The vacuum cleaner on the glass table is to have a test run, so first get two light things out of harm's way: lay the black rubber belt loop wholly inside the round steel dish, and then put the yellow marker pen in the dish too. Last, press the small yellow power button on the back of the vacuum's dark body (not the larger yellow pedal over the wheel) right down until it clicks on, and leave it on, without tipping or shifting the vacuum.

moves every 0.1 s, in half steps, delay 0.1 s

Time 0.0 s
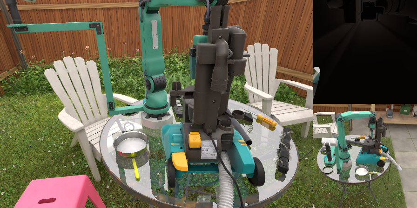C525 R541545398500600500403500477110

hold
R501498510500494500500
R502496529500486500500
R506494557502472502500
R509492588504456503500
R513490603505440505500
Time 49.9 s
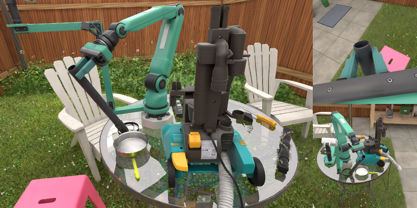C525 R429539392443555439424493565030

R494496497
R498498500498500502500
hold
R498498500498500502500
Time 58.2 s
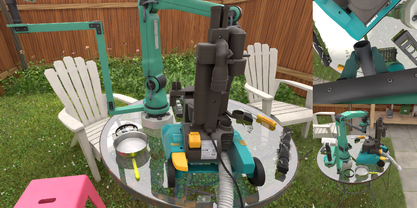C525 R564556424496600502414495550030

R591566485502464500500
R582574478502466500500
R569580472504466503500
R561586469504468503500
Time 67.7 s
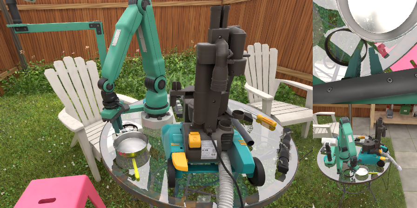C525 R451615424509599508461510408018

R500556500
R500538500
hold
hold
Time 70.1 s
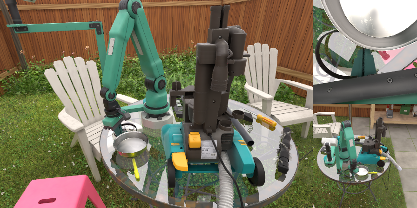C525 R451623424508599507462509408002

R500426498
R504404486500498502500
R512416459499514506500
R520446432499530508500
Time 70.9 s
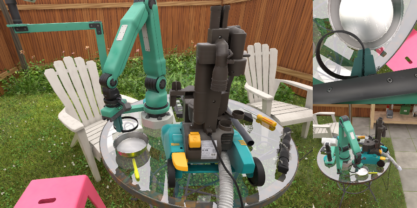C525 R455607412504600505451507413002

R524504419493538507500
R519504436493530505500
R512502459
R507502479498510502500
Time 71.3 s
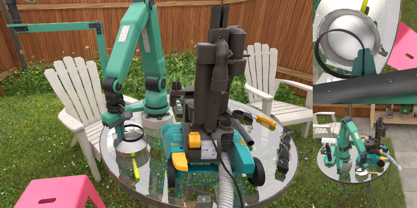C525 R458607399501600501433501425002

R501500492
hold
hold
hold
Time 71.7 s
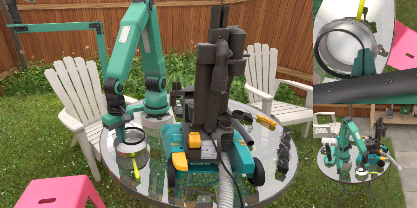C525 R459608396500600500430500428002

R498514502
R495528503
R495548505
R497558504
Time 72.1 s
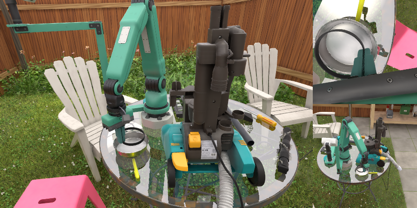C525 R459609396500600500430500428002

R498556502
R500548502
R500532502
R500518502500500500510
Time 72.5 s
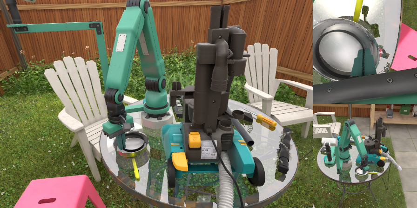C525 R458618397500600500430500428002

R500506500500500500507
hold
hold
hold
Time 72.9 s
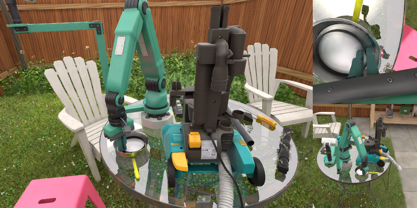C525 R458620397500600500430500428008

hold
R500482500
R500462498500502500504
R508438487500508500500
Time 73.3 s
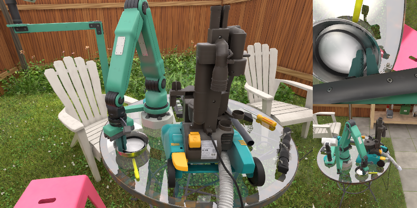C525 R458619397500600500430500428008

R518426474500516500511
R533440456502528500500
R543464442502538500508
R553486431504546499500
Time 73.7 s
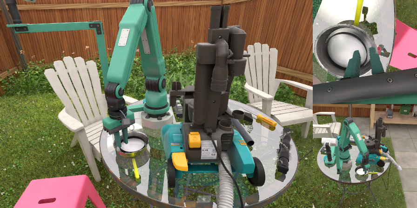C525 R460610394500600500425500433021

R555498425504548501508
R555502425502550500500
R551502431502546500504
R543502442502540500500
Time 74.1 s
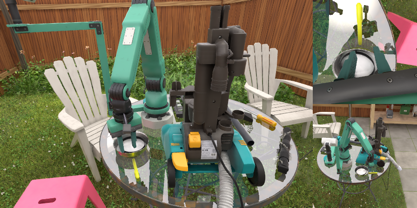C525 R469608383501600502411502454037

R533502454502530500500
R520502473
R510502485500510500500
R503500494
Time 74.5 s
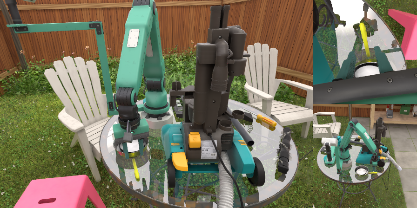C525 R474608375501600503404502471041

hold
hold
hold
R498516502
R498536502
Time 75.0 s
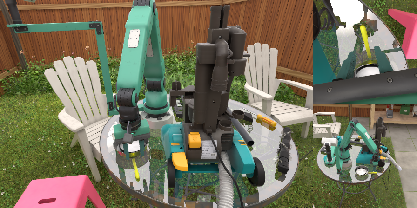C525 R475608374501600503404501473041

R495560503
R495576503
R495576503
R497566504
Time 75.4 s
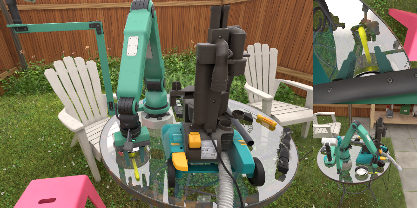C525 R474617374501600503404502473041

R500542502
R500522502
R500508500
R500502500500500500466
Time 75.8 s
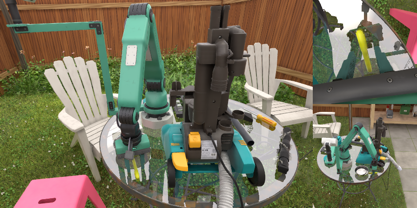C525 R474624375501600503404502473041

hold
hold
hold
hold
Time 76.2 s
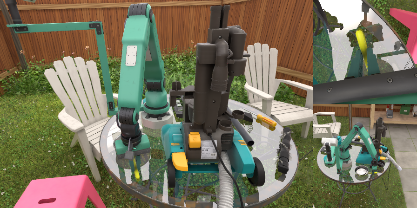C525 R474624375501600503404502473011

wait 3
R502496486
R506488473
R509468465
R509446469
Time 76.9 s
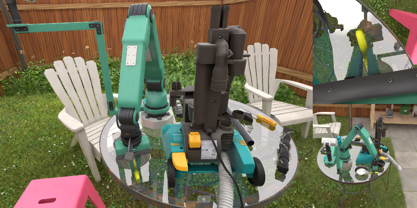C525 R474623372501600503404502473011

R504420488
R496406512500504500500
R488424555500510500500
R479454590500516500500
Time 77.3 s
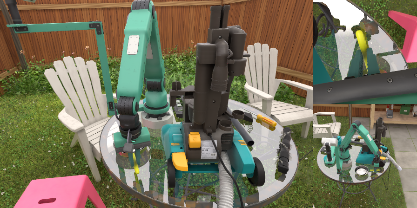C525 R475611371501600503404501473011

R475484618500520500500
R471498627500520500500
R473502627500520500500
R474504620502520500500
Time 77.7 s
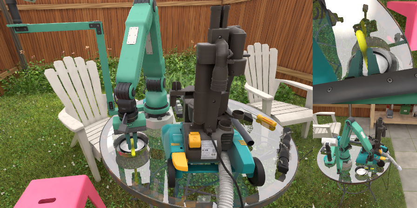C525 R471608388501600502401501483011

R480502598502516500500
R485502575502512498500
R491502545
R497502524500504500500
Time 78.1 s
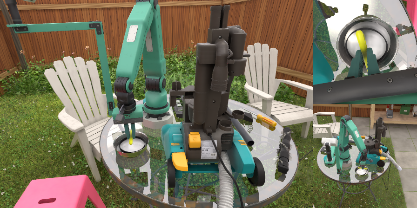C525 R468608403501600503400502491011

hold
hold
hold
hold
R500514500
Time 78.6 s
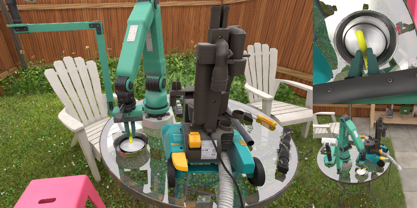C525 R468608405501600503400501493011

R498530502
R497548504
R497558504500502500500
R499556504
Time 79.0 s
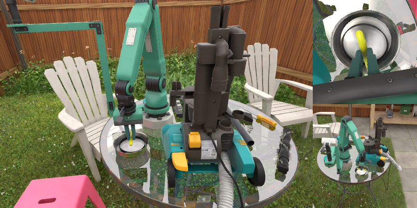C525 R467613405501600503400501493011

R500546502
R500530502
R500516500500500500518
R500506500
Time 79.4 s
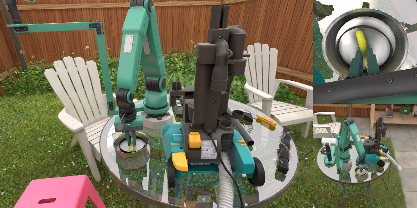C525 R467620406501600503400502494011

hold
hold
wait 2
R500482500
R500462498
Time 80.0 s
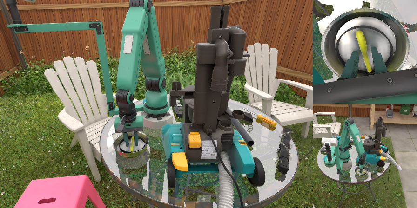C525 R467620405501600503400502493029

R501432490502498500500
R503410478504498499500
R507404453511494496500
R511406425515490494500
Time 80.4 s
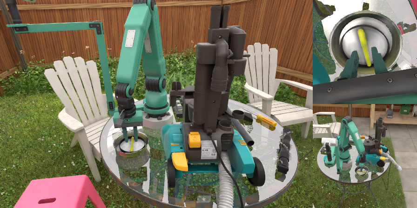C525 R467612404502600503400502493029

R516414403519486493500
R518420393521484493504
R524424390523482493500
R530428391525482494515
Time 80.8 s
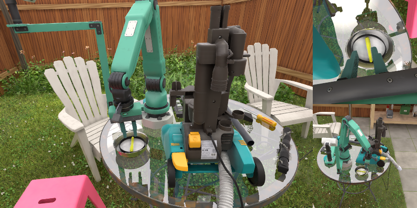C525 R469598391504599512401506487029

R546432394525480494500
R559438399527480496517
R576444408527480498500
R589452414526482500521
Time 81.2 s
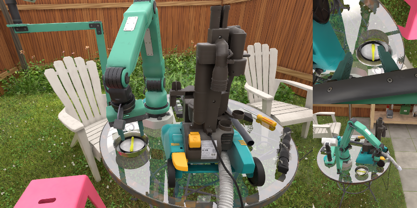C525 R476587375506596526403511478061

R600458424526482502500
R607466431526482504520
R610472441523482505500
R607478449521482507509
